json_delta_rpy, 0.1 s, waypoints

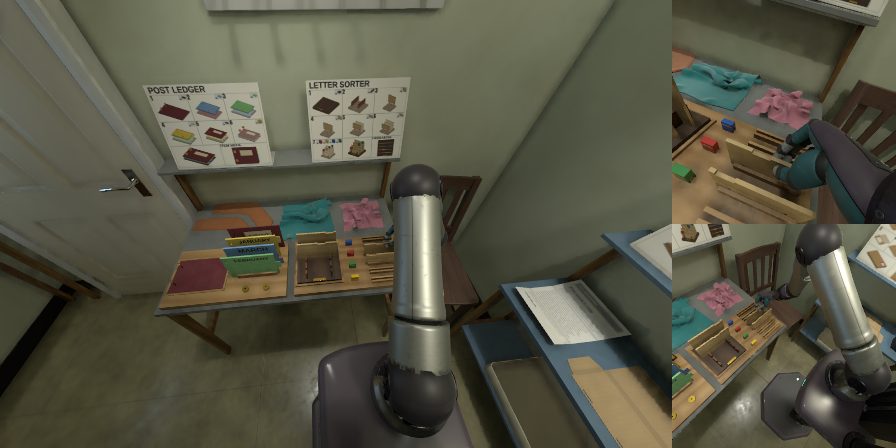R 570 -122 108, 3 40 -92, 100 1 4, 3, tips 15 36 125, 24 54 126, 6 54 126, -10 40 66, -21 39 59. Base. Camera 21 146 867, 66 -6 -75, -9 -100 0

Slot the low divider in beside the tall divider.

{"arm": {"position": {"x": 0.0, "y": 0.3, "z": -0.1}, "rotation": {"roll": 0.5, "pitch": 0.4, "yaw": 0.0}, "grip": 0.00, "thumb": {"thumb_x": 1.0, "thumb_y": 8.3, "thumb_z": -2.9}, "index": {"index_x": -0.6, "index_y": -4.0, "index_z": -1.8}, "middle": {"middle_x": 0.0, "middle_y": -0.8, "middle_z": -1.9}, "ring": {"ring_x": 0.0, "ring_y": 0.0, "ring_z": -3.0}, "little": {"little_x": 0.0, "little_y": 0.0, "little_z": -2.0}}, "base": {"forward": -0.1, "left": 0.3, "turn_left": 0.0}}
